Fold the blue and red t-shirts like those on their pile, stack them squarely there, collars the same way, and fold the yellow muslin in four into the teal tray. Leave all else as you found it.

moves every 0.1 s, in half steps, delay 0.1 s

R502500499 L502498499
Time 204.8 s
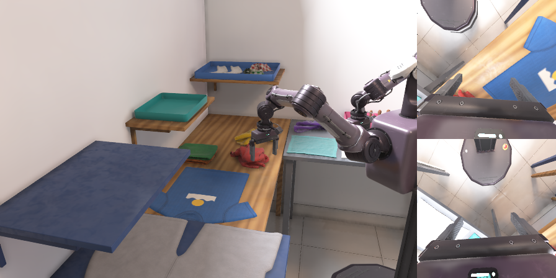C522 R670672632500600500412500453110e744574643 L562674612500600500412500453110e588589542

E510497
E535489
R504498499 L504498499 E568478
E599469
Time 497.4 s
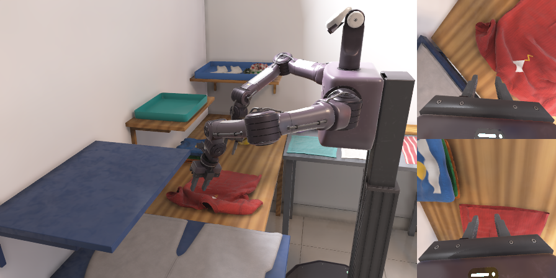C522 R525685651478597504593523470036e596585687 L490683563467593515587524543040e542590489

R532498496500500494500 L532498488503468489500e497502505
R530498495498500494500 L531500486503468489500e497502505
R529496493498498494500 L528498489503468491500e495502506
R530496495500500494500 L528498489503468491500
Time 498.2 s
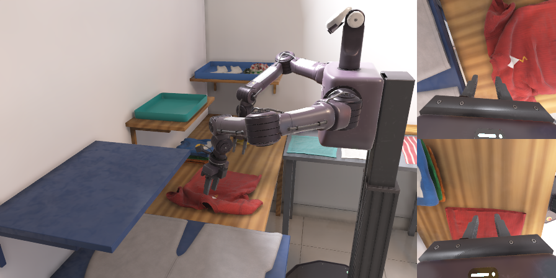C522 R538685649487599503594514470036e599584689 L501683558478597505559509580040e542591489

R525498494500500494500 L523498493503468491500
R525498494498500492500 L523498493503468491500
R524498495498500492500 L523500493503470489500
R522498495500500494500 L519498494503470489500
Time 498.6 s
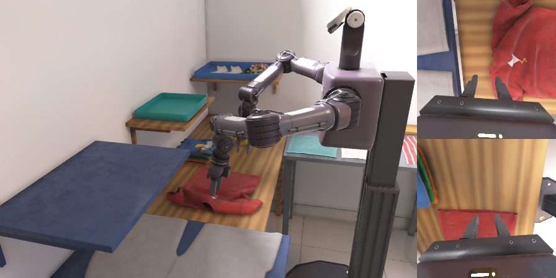C522 R543685648492600502595508470036e600583689 L506683556485599503538503592040e542592489

R519498494500500494500 L517498495501468489500
R519498494498500494500 L517500495501468491500
R519498494499500496500 L517500495502468493500
R518500497 L517498495503468495500
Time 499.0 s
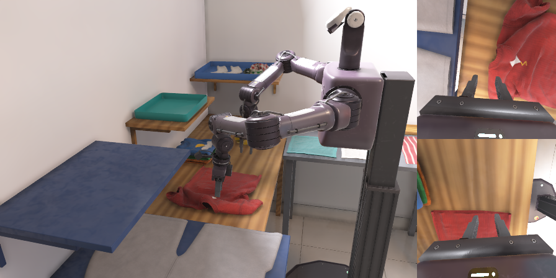C522 R547685647496600502595504470036e600583689 L510684555492600502515500599040e542593489

R515500495499500498500 L515500495501468496500e497494505
R517500495 L516500497501468496500e494484508
R515500495 L514500498501468497500e495492506
R513500496 L514502498499466498500e497502505
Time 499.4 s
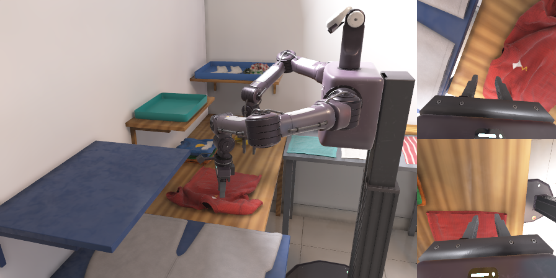C522 R550685646498600501595503470036e601583690 L513684554495600501490498600040e542592489

R513498494499500498500 L512502498499466498500e496504508
R513500494 L512502498501468497500e495498506
R513500494 L512502498501468497500e495492506
R513502494 L511502496499466498500e495496506
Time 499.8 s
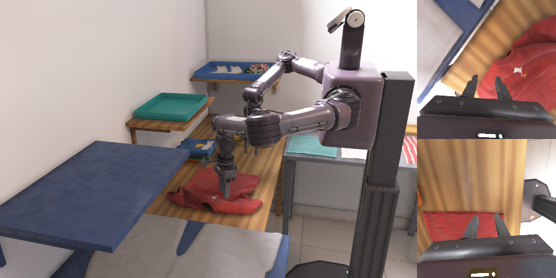C522 R552685645498600501595502470036e602583690 L515685554496600500465498594040e542592489

R513502494499500498500 L512502498499466498500e497502505
R511502495 L511504501501468497500
R507500496 L509502501501472497500
R507500496 L506502500501476497500
